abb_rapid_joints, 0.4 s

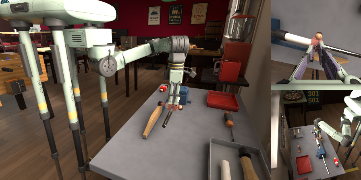R joints -67 100 76 127 74 95 -77, 591 12 878, 0 0 -100, 26 -96 0, 16. Torso joints 594. Base. Camera 700 -639 1177, -39 85 -36, 91 41 -1
MoveAbsJ [-67.3,99.6,75.7,127.4,73.6,95.2,-77.3], vmax, fine, tool0;
g_MoveTo 15.8;
Set_torso [593.5];
Set_base [0.0,0.0,0.0];

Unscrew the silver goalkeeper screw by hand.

MoveAbsJ [-67.3,97.2,74.6,127.3,75.1,97.6,-20.9], vmax, fine, tool0;
